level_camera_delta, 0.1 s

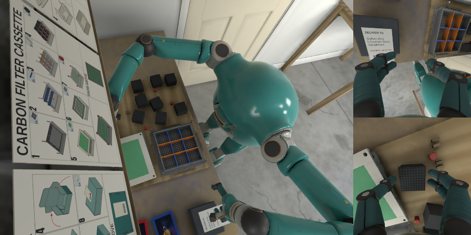R -205 950 364, -14 99 -2, -4 1 100, 67, tips 0 -43 145, 12 42 147, -12 41 147. L 245 818 44, -13 94 30, -28 -33 90, 67, tips 0 43 145, 12 -42 147, -12 -42 147. Base. Camera 1004, 10 91 41, 99 -11 0

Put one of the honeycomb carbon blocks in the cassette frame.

R500501500501500499501t500500500i500500500m500501500 L500500500500500500499t500500500i500500500m500500500 B500500500
